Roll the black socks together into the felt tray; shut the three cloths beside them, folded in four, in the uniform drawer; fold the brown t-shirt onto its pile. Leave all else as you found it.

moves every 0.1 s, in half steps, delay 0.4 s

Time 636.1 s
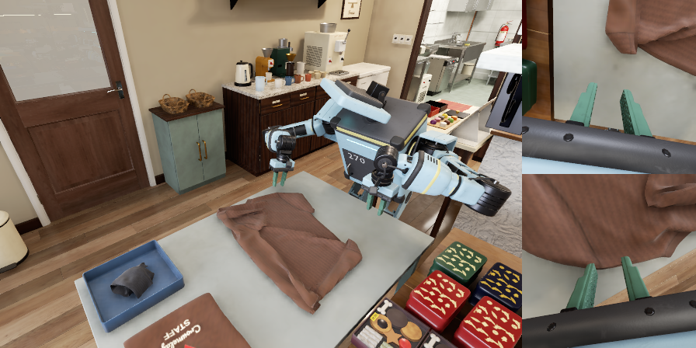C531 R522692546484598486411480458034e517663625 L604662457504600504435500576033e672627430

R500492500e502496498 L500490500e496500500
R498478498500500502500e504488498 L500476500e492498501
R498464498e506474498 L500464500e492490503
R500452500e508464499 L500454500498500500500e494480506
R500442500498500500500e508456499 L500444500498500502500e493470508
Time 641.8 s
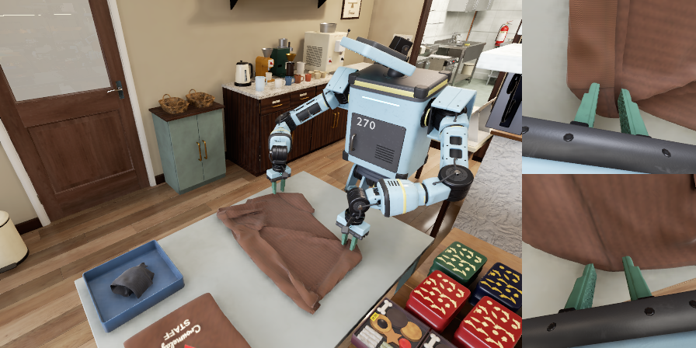C531 R523706549500600500412500453037e537644625 L585703453499600500435500576027e660629451

R500510500500500500497 L500510500
R500506500
hold
L500500500
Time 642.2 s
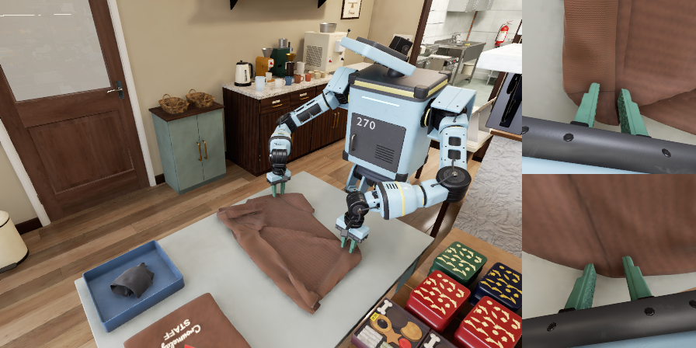C531 R523710549500600500412500452037e538645625 L585707453499600500435500576027e659630452

hold
hold
R500500500500500500503
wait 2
R500500500500500500497
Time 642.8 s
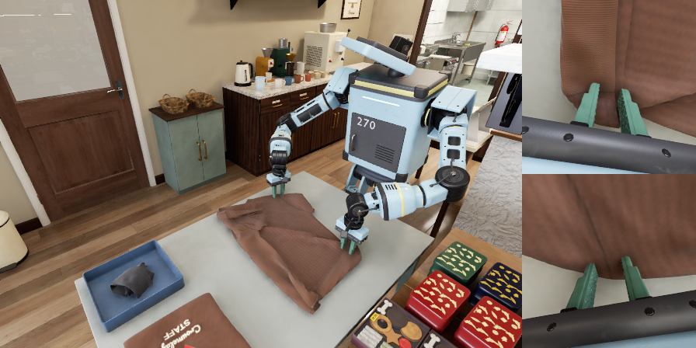C531 R523711549500600500412500452034e538645625 L585708453499600500435500576027e659630452

R500500500500500500495 L500500500500500500496
L498500502
R500500500500500500494 L498500502500500500496
L498500502
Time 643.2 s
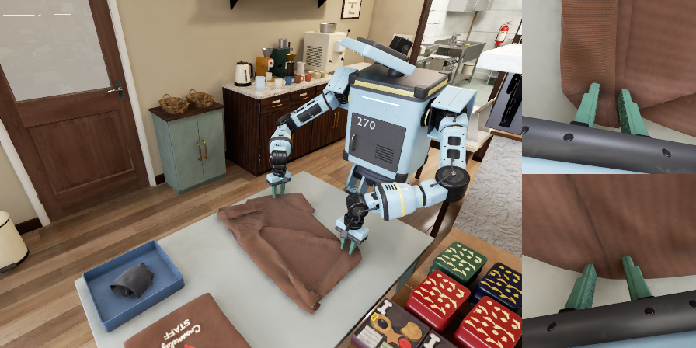C531 R523711549500600500412500452035e538645625 L585708453499600500435500576027e659630452

R498502502500500500495 L498500504500500500496
L498502504
R500500500500500500495 L498502504500500500497
R500500500
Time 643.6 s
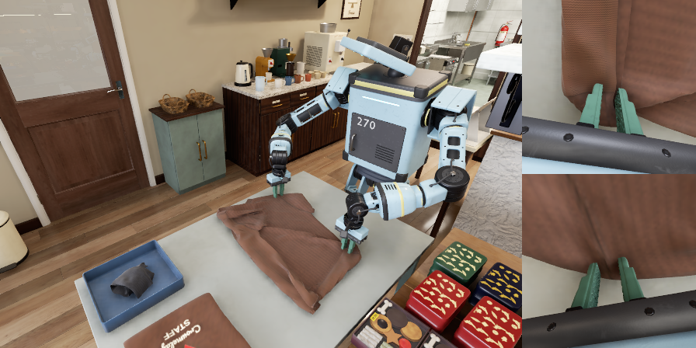C531 R523711549500600500412500452026e538645625 L585708453499600500435500576019e659630452

R500502500500500500495 L498500504500500500497
L496500504
R500502502500500500497 L496500504500500500497
hold
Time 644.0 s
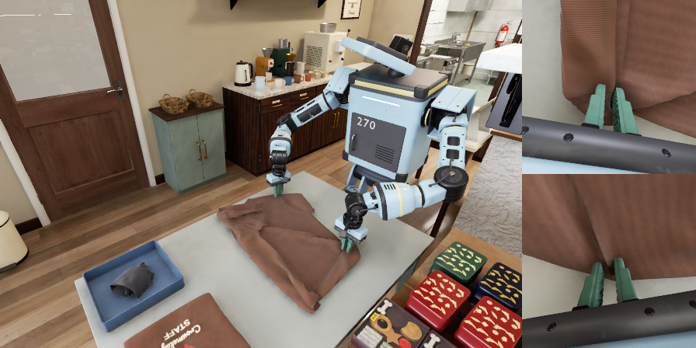C531 R523711550500600500412500452016e538645625 L584708454499600500435500576012e658630452

R500502502502500500495 L498502502
L498502502
R498502500 L498500504
L498500502
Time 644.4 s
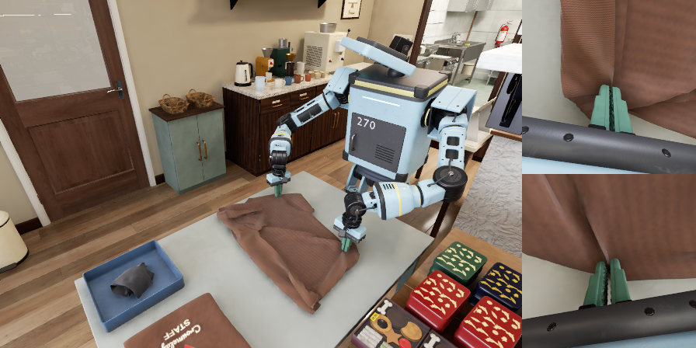C531 R523711550500600499412500452006e538645625 L584708454499600500435500576003e658630453

hold
hold
hold
hold
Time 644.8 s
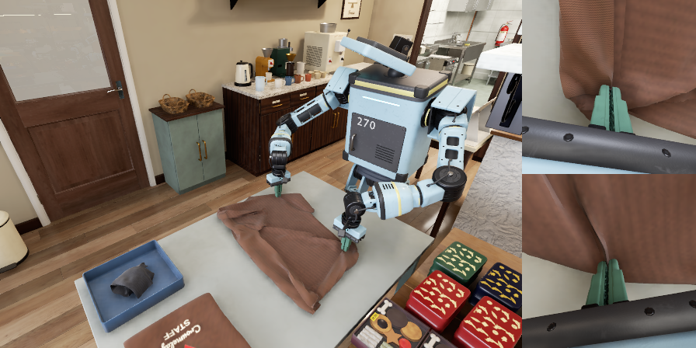C531 R523711550500600500412500452002e538645625 L583708455499600500435500576003e657630453

R498494500498500500500 L504490496
R496484500498500502500 L511480491500500502500
R492476499498500504500 L515470487498500504500
R492470497498500504500 L519464483
R492468497496500504500 L519460481498500502500
R490466499 L519460481498500504500
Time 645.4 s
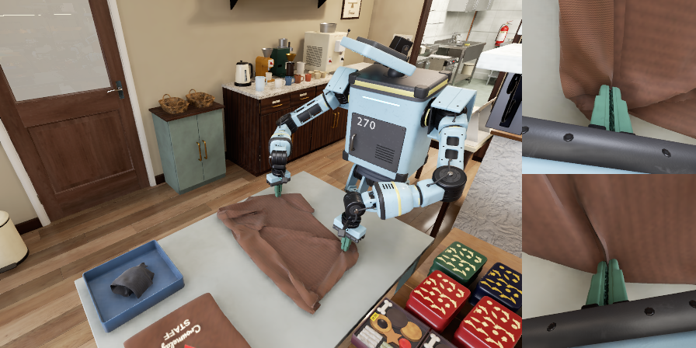C531 R523711550500600500412500452002e538645625 L584707455500600500435500576003e658630453

R492468499498500502500 L519464483496500504500
R492470499498498504500 L519466485
R494478500 L515472487498500502500
R496482500498500502500 L511478491
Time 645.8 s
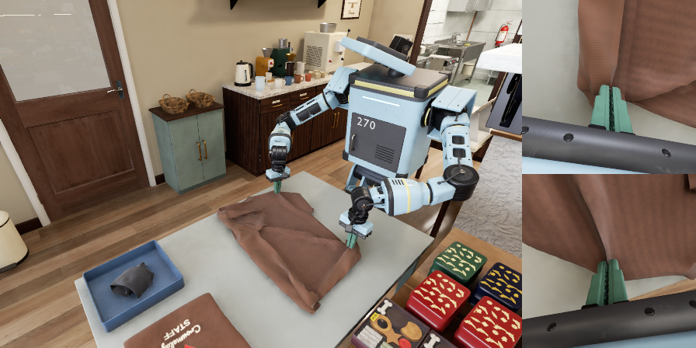C531 R521704550497600497412496453002e536642627 L588699451497600498435500576003e666625448

R498490500 L506488494
hold
hold
hold
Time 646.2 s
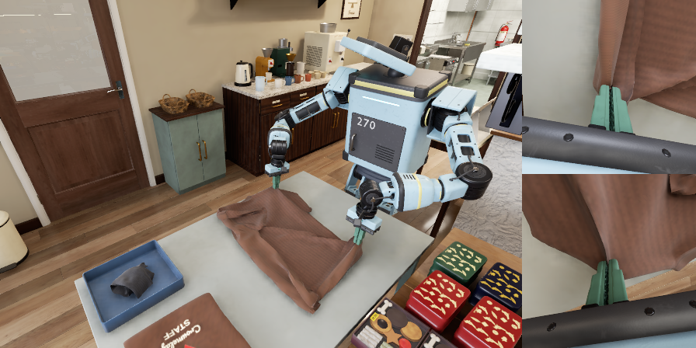C531 R519698549495600496413494452002e535640628 L591692448495600496435500576003e670623446

hold
hold
R496492498 L502492496500494502500
R492482495500500502500 L505482490500486502500
R490472493 L507476486500482502500
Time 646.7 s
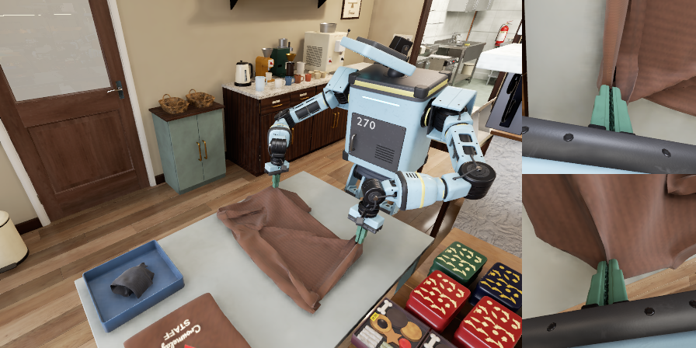C531 R519697549495600495412493452002e535640628 L592691447495600495435500576003e671622445

R490470493498498502500 L511472485500478504500e517482491
R486466493498498504500 L511468483502476504500
R484462493498498504500 L511466483502474504500
R485460489496498504500 L511462483500472504500
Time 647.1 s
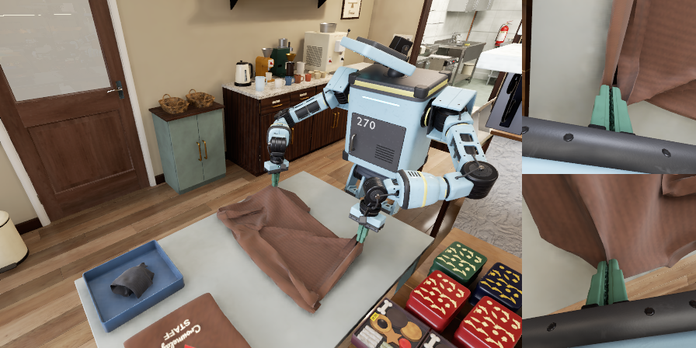C531 R518694549494600495412492452002e535639628 L593688446494600495430499571003e672621445

R485456489496500504500 L511458481500470504500
R485456489498498504500 L509458481500468504500
R483456489498498506500 L507458483500468504500
R483456487496498506500 L505458484502470504500
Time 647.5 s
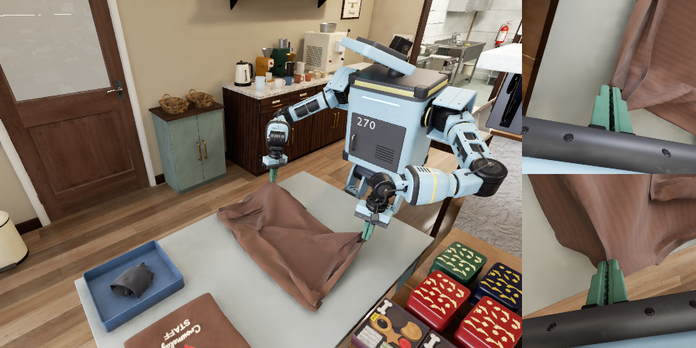C531 R515686547492599493413489451002e533637627 L595681442491599494417496556003e676618443

R481456487496498506500 L503458488502470506500
R483458487496498506500 L499458490499472510500
R481456487495498508500 L493458489499474516500
R481456485493498510500 L489456487499476518500e518482495
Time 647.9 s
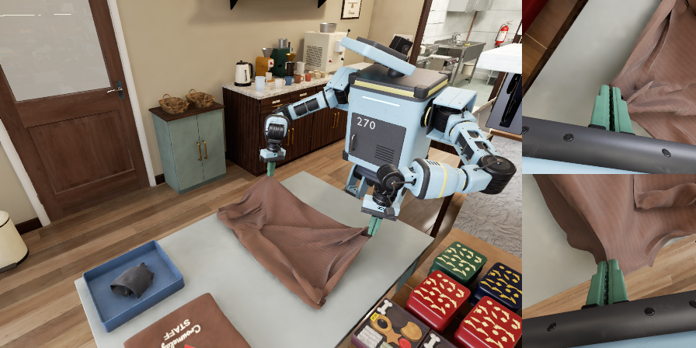C531 R512676544488599490414485451002e531633625 L597671438490599492407493535003e680615442

R479458484491498509500e492478495 L487456485497476520500
R479458484491498511500 L485456485497474520500
R477454482491498513500 L483454483499474520500
R477456480491498513500 L481454481498472522500
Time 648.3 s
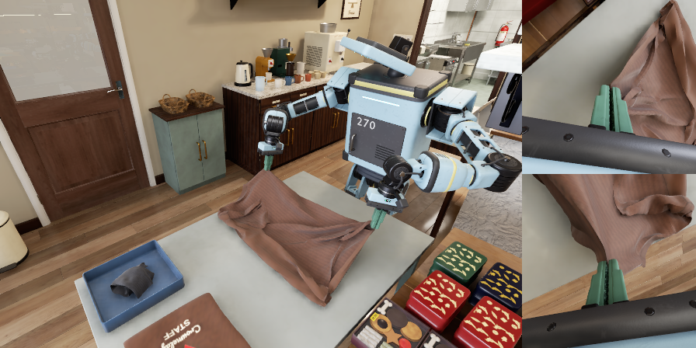C531 R507667541484598486416479450002e530630624 L596662436482598489402484515003e683612441

R475454480489498513500 L480452478496472522500
R475452480489498515500 L478450478496474522500
R475450480489496517500 L476450478496474522500
R474448478487496517500 L476448476498472522500
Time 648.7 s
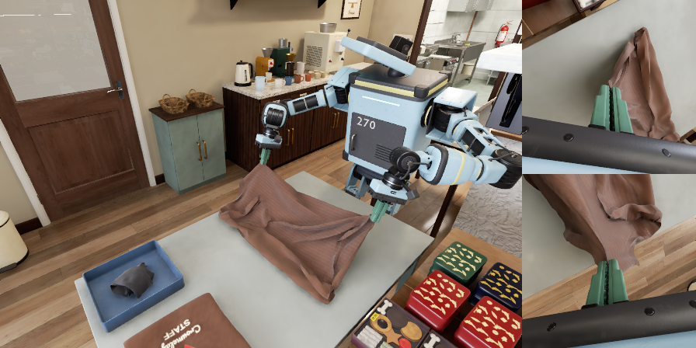C531 R503657538475595480419468450002e528626623 L593652432470594483405469496003e686609441

R474448478487498517500 L476446476498472522500
R474446478487498517500 L474442474496474522500
R474446476489496517500 L476442474497474520500
R472442476489496517500 L476442476499474520500e482480499
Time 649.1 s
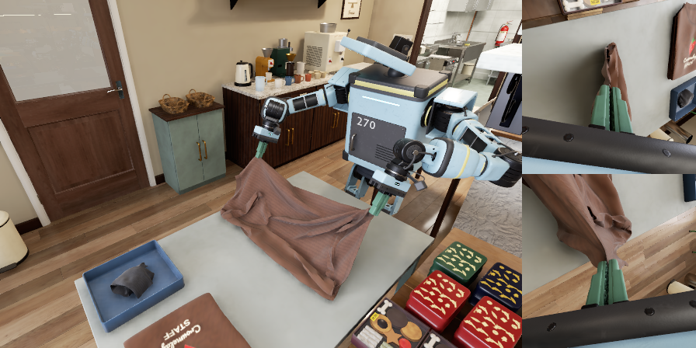C531 R497646533465589471425455451002e527622621 L588641427460588473414454478003e686607440

R472440476487498517500 L474440476497476520500
R470434476487498519500 L472434474494482524500
R466426471486498521500 L468426474492490527500
R464416469484498521500 L464416469492492531500
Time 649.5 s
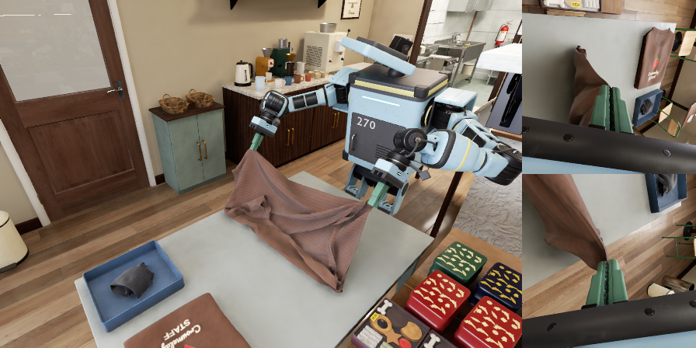C531 R491634528455581462433442455002e526619620 L583628422453580463429441462003e683605440

R460410467484498523500 L462408467492492531500
R459406465482498525500 L461402465490492531500e478478502
R457402465482498527500 L457400465490492531500e474474504
R459398465482498527500 L457400463490492531500e467476506
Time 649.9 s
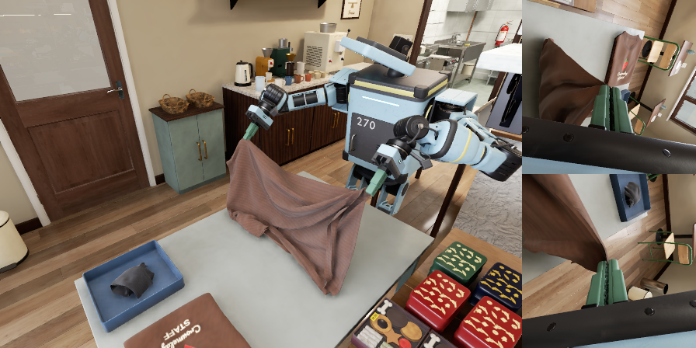C531 R484619522445570454443429460002e525615617 L576612416444568454447427457003e680602440

R459398465482498527500 L459400465492492531500e463478507
R461402465482498525500 L461404465492492529500e461478509
R462408467484498523500 L464408467492492527500e461478511
R466416471486500521500 L468416472492494525500e463478513
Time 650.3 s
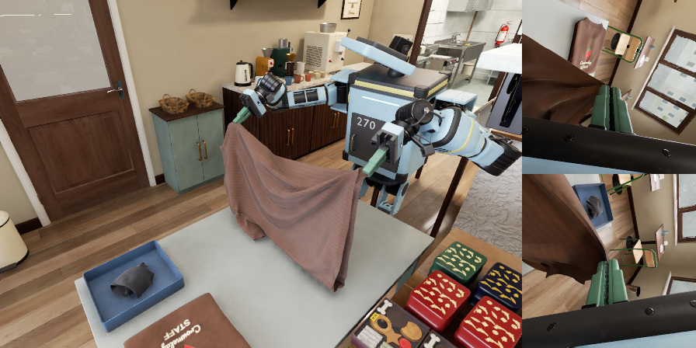C531 R475597514435552445458415469002e524609611 L567591408433550446468414460003e675597441

R472426476487500519500 L472428476492494521500e465478513
R479440480489498517500 L478440478493496517500
R483458487491500511500 L483458485495496514500
R491474491495500508500 L491474491
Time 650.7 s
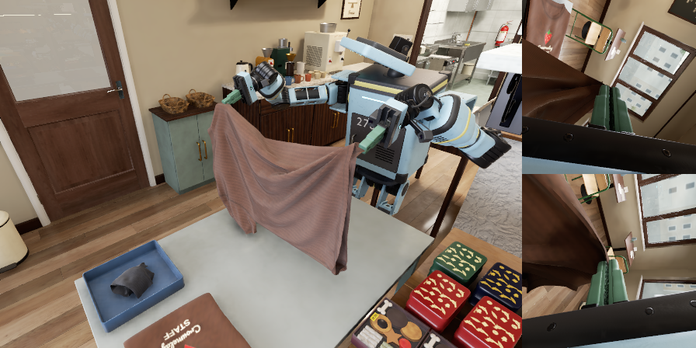C531 R467576507428533439474406479002e525602603 L559570401427532439490407464003e666592443

hold
hold
hold
hold
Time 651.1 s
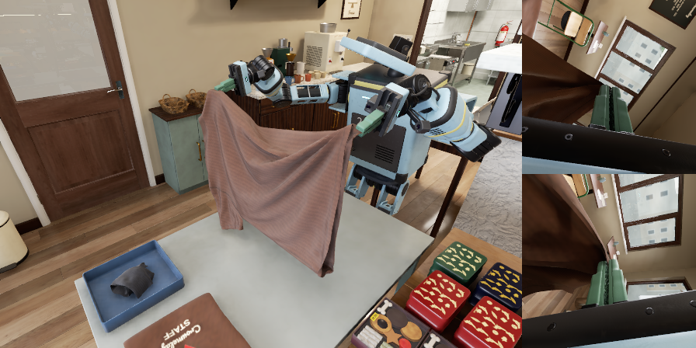C531 R462565503426521437484402486002e526597598 L554558397426521436502406467003e659588446

L500500500
hold
hold
hold
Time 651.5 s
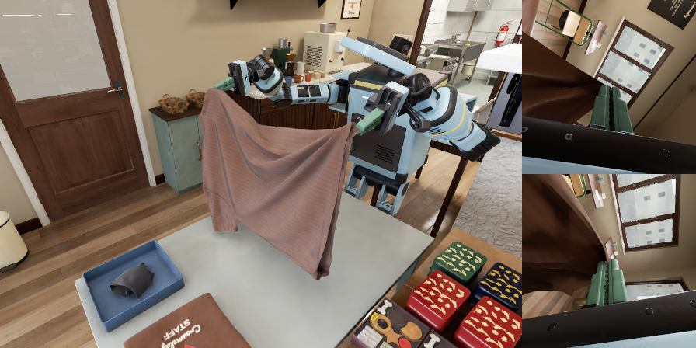C531 R462564503426521436485402486002e526597597 L554558396426521436502405467003e658588446

hold
hold
hold
hold
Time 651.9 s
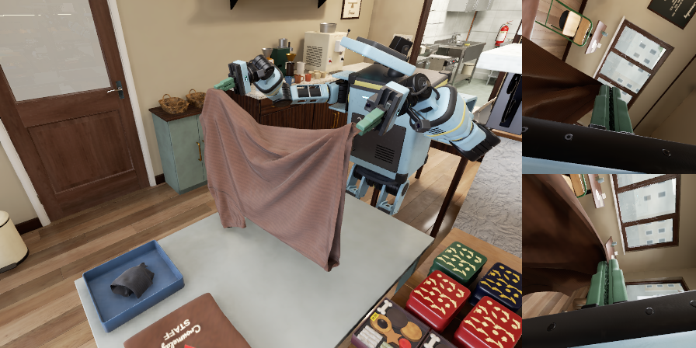C531 R462564503426521436485402486002e526597597 L554558396426521436502405467003e658588446

hold
hold
hold
hold
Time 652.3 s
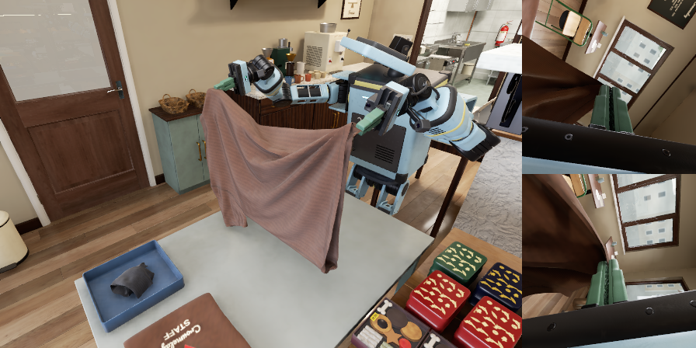C531 R462564503426521436485402486002e526597597 L554558396426521436502405467003e658588446

hold
hold
hold
hold
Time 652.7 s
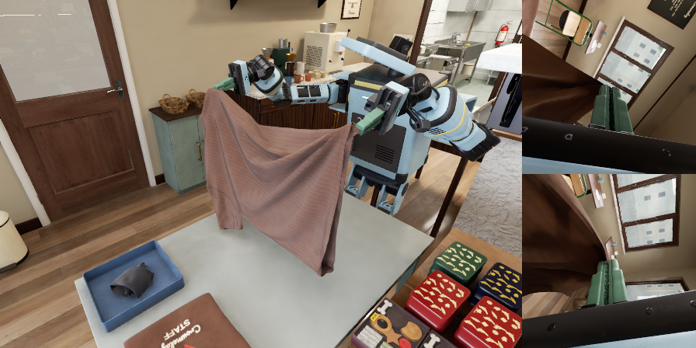C531 R462564503426521436485402486002e526597597 L554558396426521436502405467003e658588446

hold
hold
hold
hold
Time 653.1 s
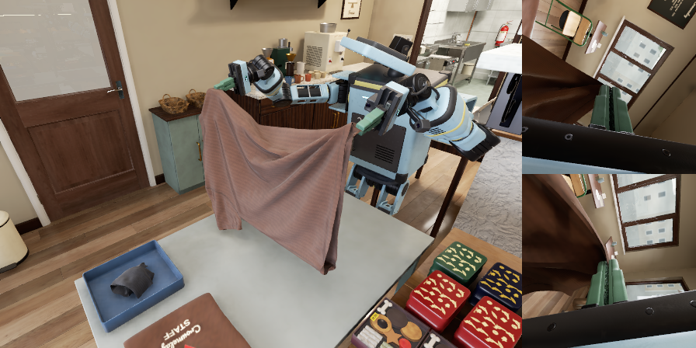C531 R462564503426521436485402486002e526597597 L554558396426521436502405467003e658588446

hold
hold
hold
hold
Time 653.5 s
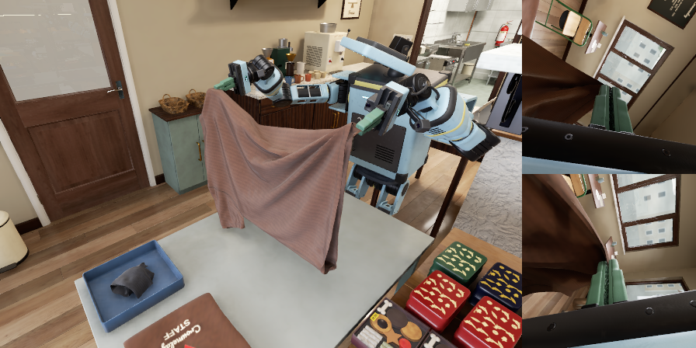C531 R462564503426521436485402486002e526597597 L554558396426521436502405467003e658588446

hold
hold
hold
hold
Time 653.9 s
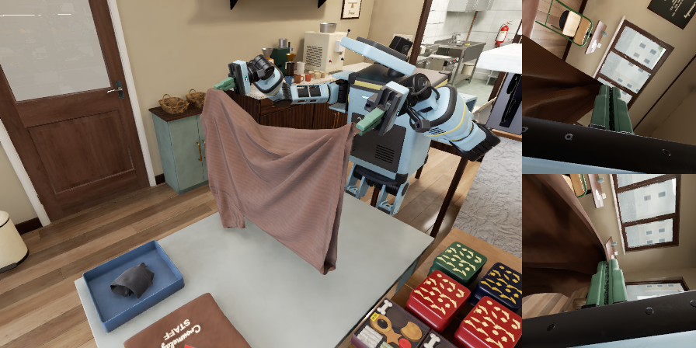C531 R462564503426521436485402486002e526597597 L554558396426521436502405467003e658588446

hold
hold
hold
R498500500 L500500498
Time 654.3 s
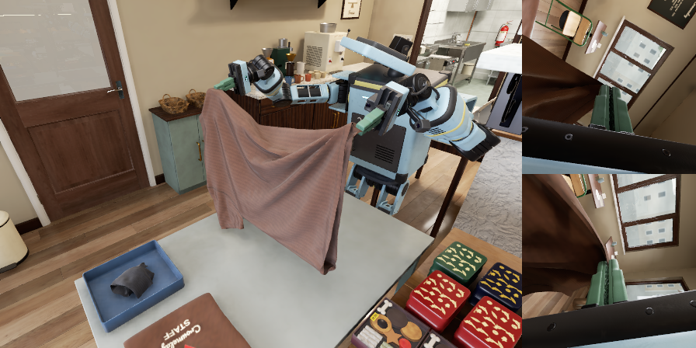C531 R462564503426521436485402486002e526597597 L554558396426521436502405467003e658588446

R496500500 L500502496
R494498498 L501506492
R494498498 L501506490
R494500498 L501506490
R494500498 L501506490
R494500498 L499506490
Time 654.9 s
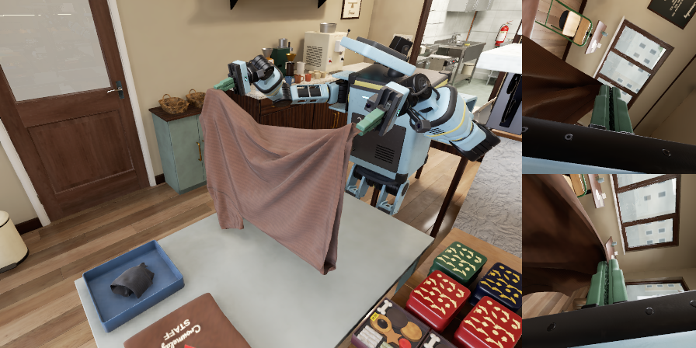C531 R462564503426521436485402486002e526597597 L554558396426521436502405467003e658588446

R492500497 L501506490
R492500497 L501506490
R494500498 L501506490
L501504492
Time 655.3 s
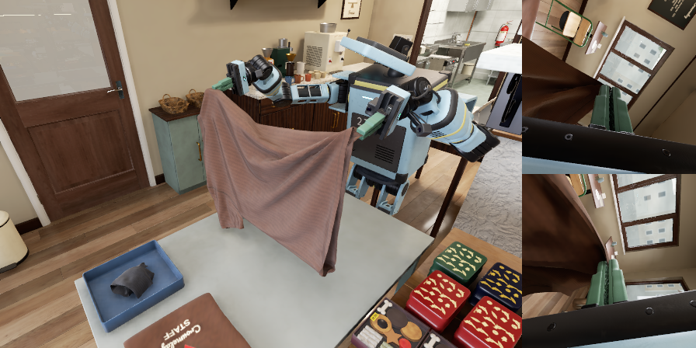C531 R460564502426521436485402486002e527596596 L554560393426521436502406467003e658589446

R498498500 L500502496
R498498500 L500502498
hold
hold
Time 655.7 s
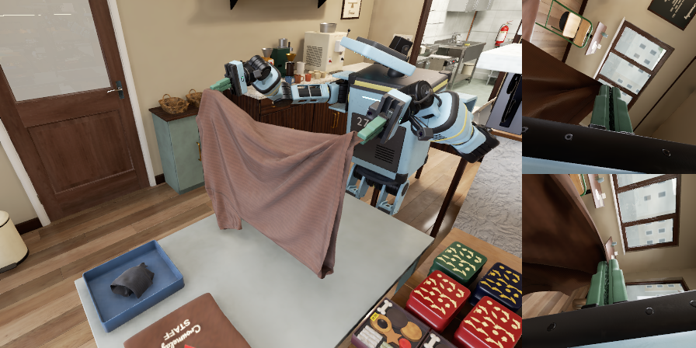C531 R459564501426521436485402486002e527596595 L554561391426521436502406467003e658589446

hold
hold
hold
hold
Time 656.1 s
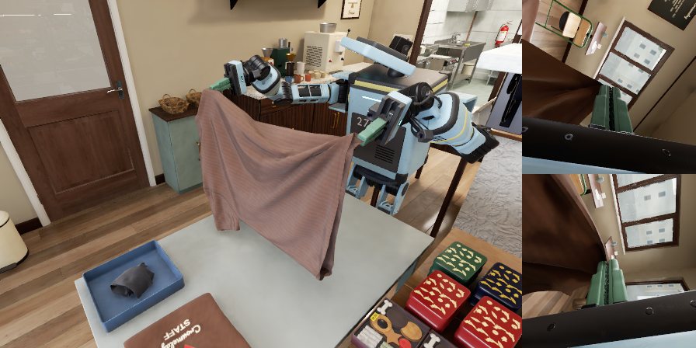C531 R458564501426521436485402486002e527595595 L554562391426521436502406467003e658590446

hold
hold
hold
hold
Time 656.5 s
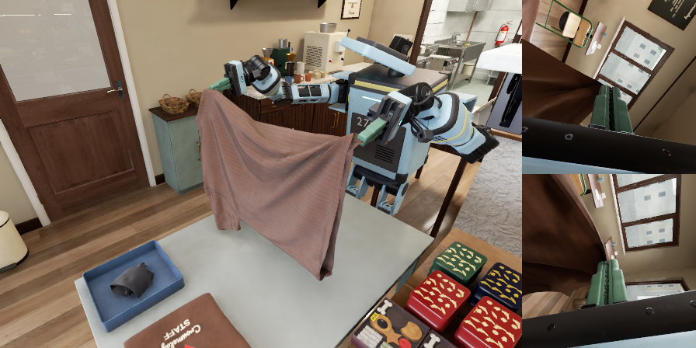C531 R458564501426521436485402486002e527595595 L554562391426521436502405467003e658590446

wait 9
R504504500 L504504500
R508508501500500498500 L508510501
R510512501 L512514499502500500500
R512514503 L514516499502500498500
R514518503502500498500 L516518499
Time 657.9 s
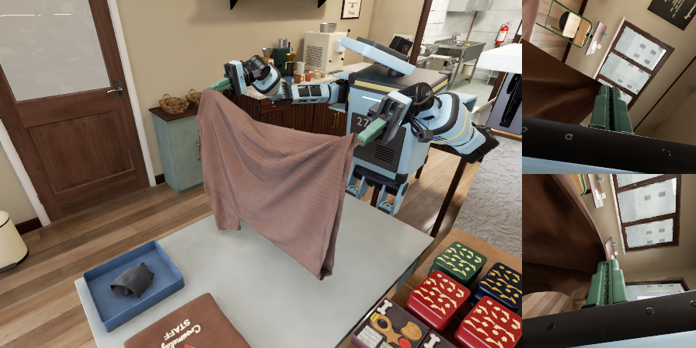C531 R458564501426521436485402486002e527595595 L554562391426521436502405467003e658590446

R514518503 L514520503502500498500
R514518503502500498500 L516522503502500498500
R516520505 L516522505502500498500
R517522509502500498500 L517524509502500496500e525506494
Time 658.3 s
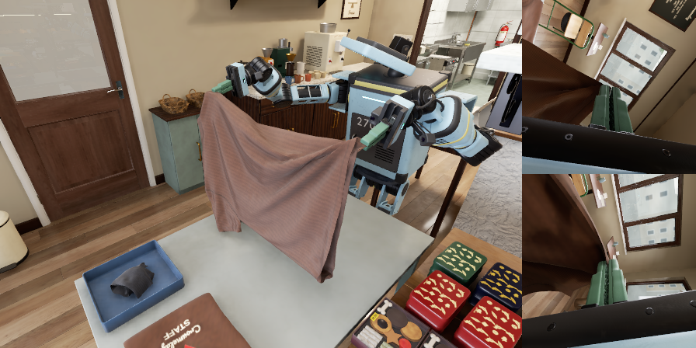C531 R461567501426522436484402486002e526597596 L556565391426522436501406466003e661592445

R517524513502500496500 L519526511
R521526516502500496500 L521526516500502496500
R523530518504500494500 L523532518503502492500
R527530520506500494500 L527530520503500492500
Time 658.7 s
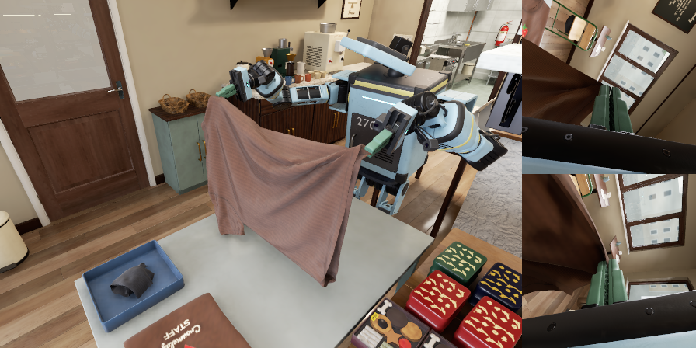C531 R464571502426524437482403484002e526600598 L559570392426524437500406465003e665595443

R528530524504500494500e494510532 L528530524503500492500
R530534524504500494500 L530532524505502492500
R530536526506500494500 L530534524505502492500
R530534524507500492500 L530532524503500490500e534504497
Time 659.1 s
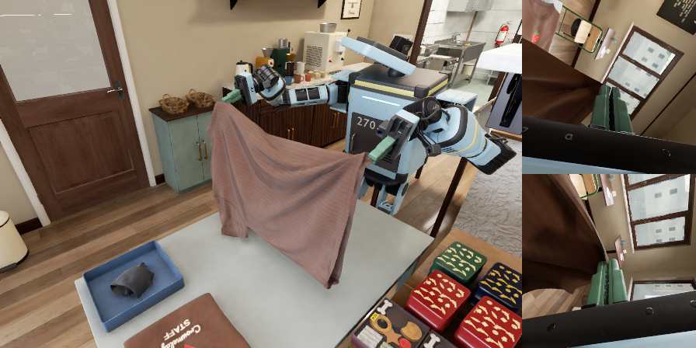C531 R469578506427529438478404482002e525605604 L565577395427528437495407464003e673598441

R530534524507500492500 L530536524503500490500e532502496
R530536526507500492500 L530536526505502490500
R530538526507500492500 L530540526507502490500
R530536526507500492500 L530536526505502490500
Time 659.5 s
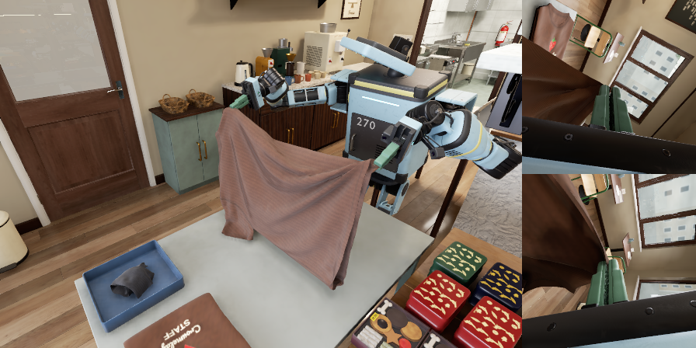C531 R475585511428533439475406478002e524607610 L571583400428533439490408462003e678600440

R532538526507500490500 L532540526505502490500
R532542528509500491500 L534542529507502488500
R534542529509500491500 L534540529507502488500
R534542529509500491500 L532540528505502488500
